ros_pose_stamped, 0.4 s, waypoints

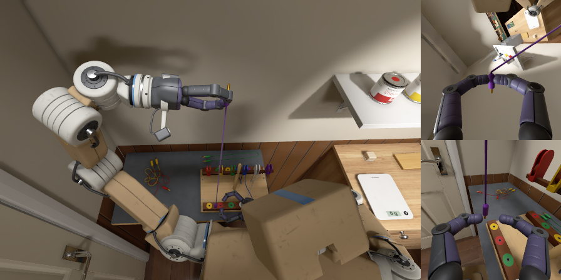R 210 181 153, 14 95 -29, 99 -14 0, 26, tips 0 -22 130, 0 21 131. L 223 187 719, 18 -97 -17, 46 24 -85, 4, tips 0 12 129, 0 -9 129. Base. Camera -75 182 1012, 57 9 -82, 15 -99 0
right_pose: {position: {x: 0.2096, y: 0.1811, z: 0.1531}, orientation: {x: -0.608, y: -0.525, z: -0.450, w: 0.391}}
right_gripper: {position: 0.0265}
right_thumb: {thumb_x: 0.0000, thumb_y: -0.0216, thumb_z: 0.1298}
right_index: {index_x: 0.0000, index_y: 0.0214, index_z: 0.1310}
left_pose: {position: {x: 0.2231, y: 0.1870, z: 0.7190}, orientation: {x: 0.129, y: 0.754, z: -0.604, w: 0.222}}
left_gripper: {position: 0.0043}
left_thumb: {thumb_x: 0.0000, thumb_y: 0.0117, thumb_z: 0.1287}
left_index: {index_x: 0.0000, index_y: -0.0091, index_z: 0.1293}
base: {forward: 0.0000, left: 0.0000, turn_left: 0.000}

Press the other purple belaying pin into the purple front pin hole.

right_pose: {position: {x: 0.2083, y: 0.1847, z: 0.1530}, orientation: {x: -0.608, y: -0.525, z: -0.450, w: 0.391}}
right_thumb: {thumb_x: 0.0000, thumb_y: -0.0220, thumb_z: 0.1294}
right_index: {index_x: 0.0000, index_y: 0.0213, index_z: 0.1311}
left_pose: {position: {x: 0.2230, y: 0.1869, z: 0.7191}, orientation: {x: 0.129, y: 0.754, z: -0.604, w: 0.222}}
left_gripper: {position: 0.0000}
left_thumb: {thumb_x: 0.0000, thumb_y: -0.0048, thumb_z: 0.1177}
left_index: {index_x: 0.0000, index_y: 0.0175, index_z: 0.1090}
base: {forward: 0.0002, left: -0.0001, turn_left: 0.000}
